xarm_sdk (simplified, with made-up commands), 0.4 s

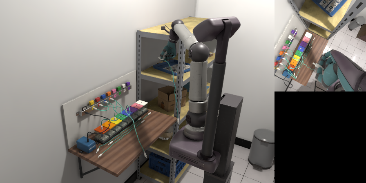R 408 -209 1383, 27 69 -68, 1 -70 -71, 1, tips 19 35 106, 20 56 107, 6 45 62, -10 43 55, -22 42 50. Base. Camera -328 1153 1854, 51 -76 -41, -83 -56 0
arm.set_servo_cartesian([408.1, -209.1, 1382.6, -133.6, -11.5, -10.7])
arm.set_gripper_position(5)
arm.move_thumb(18.6, 35.1, 105.6)
arm.move_index(19.8, 56.3, 107.0)
arm.move_middle(6.2, 45.1, 62.4)
arm.move_ring(-9.8, 43.0, 55.4)
arm.move_little(-22.0, 41.8, 50.4)
base.move(0.0, 0.0, 0.0)

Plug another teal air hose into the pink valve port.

arm.set_servo_cartesian([408.3, -209.0, 1382.5, -133.6, -11.4, -10.7])
arm.set_gripper_position(0)
arm.move_thumb(19.3, 40.2, 103.6)
arm.move_index(20.6, 49.4, 102.2)
arm.move_middle(6.2, 44.3, 63.0)
arm.move_ring(-10.0, 42.5, 55.9)
arm.move_little(-21.6, 41.8, 50.4)
base.move(0.2, 0.0, 0.0)
